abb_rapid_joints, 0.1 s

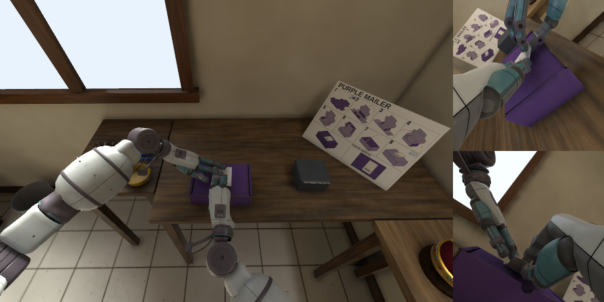R joints -1 12 -42 115 92 47 -97, 515 22 101, 85 -5 -53, 53 -3 85, 0, tips 22 50 152, 30 66 154, 6 68 153. L joints 39 42 -41 101 77 -64 -63, 604 141 53, 21 -5 -98, 2 100 -5, 36, tips 72 -128 92, 38 -178 119, 6 -191 124. Torso joints 551. Base. Head 0 49. Camera 129 0 728, 66 0 -75, 0 -100 0
T_ROB_R: MoveAbsJ [-1.0,12.5,-42.4,115.2,91.6,46.9,-96.5], vmax, fine, tool0;
T_ROB_R: g_MoveTo 0.0;
T_ROB_R: Set_thumb [21.6,50.4,151.9];
T_ROB_R: Set_index [30.0,66.4,153.9];
T_ROB_R: Set_middle [6.4,68.1,153.0];
T_ROB_L: MoveAbsJ [38.8,42.3,-40.7,101.4,77.1,-64.0,-62.7], vmax, fine, tool0;
T_ROB_L: g_MoveTo 36.1;
T_ROB_L: Set_thumb [71.9,-127.9,91.8];
T_ROB_L: Set_index [37.5,-178.3,118.6];
T_ROB_L: Set_middle [6.4,-190.7,124.4];
Set_torso [550.7];
Set_base [0.0,0.0,0.0];
Set_head [-0.1,48.6];

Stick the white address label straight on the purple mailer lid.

T_ROB_R: MoveAbsJ [-0.9,12.5,-42.3,115.2,91.7,46.9,-96.7], vmax, fine, tool0;
T_ROB_R: Set_thumb [22.6,57.2,149.6];
T_ROB_R: Set_index [29.5,58.4,150.9];
T_ROB_R: Set_middle [6.4,66.9,152.3];
T_ROB_L: MoveAbsJ [39.6,42.1,-41.9,101.7,74.5,-65.0,-61.2], vmax, fine, tool0;
T_ROB_L: g_MoveTo 20.8;
T_ROB_L: Set_thumb [72.0,-127.9,91.8];
T_ROB_L: Set_index [39.5,-173.3,123.6];
T_ROB_L: Set_middle [7.8,-185.5,130.4];
